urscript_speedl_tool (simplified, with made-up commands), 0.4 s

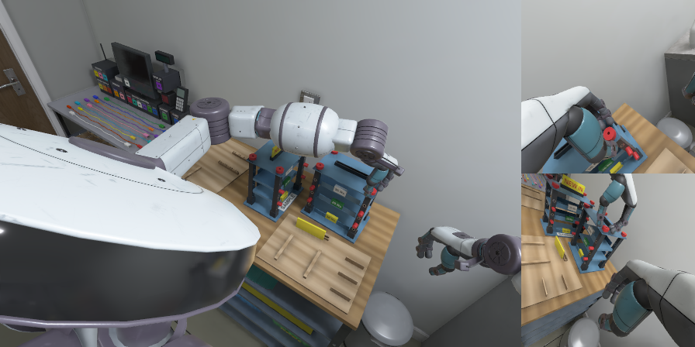R 522 693 415, 0 100 1, -3 -1 100, 31, tips 22 32 153, 33 84 154, 9 83 154. L 396 616 627, 0 100 -2, -76 -2 -65, 34, tips 21 -31 153, 34 -85 155, 9 -85 155. Base. Camera 890, 3 67 74, 100 -5 0

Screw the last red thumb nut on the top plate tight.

right: speedl(in_tool([0.000, 0.000, 0.000, 0.00, 0.00, 0.00]), a=5)
right: rq_move(189)
right: set_thumb([0.000, 0.000, 0.000])
right: set_index([0.000, 0.000, 0.000])
right: set_middle([0.000, 0.000, 0.000])
left: speedl(in_tool([0.001, -0.001, 0.002, 0.01, 0.01, -1.89]), a=5)
left: rq_move(182)
left: set_thumb([0.000, 0.000, 0.000])
left: set_index([0.000, 0.000, 0.000])
left: set_middle([0.000, 0.000, 0.000])
set_base([0.000, 0.000, 0.000])
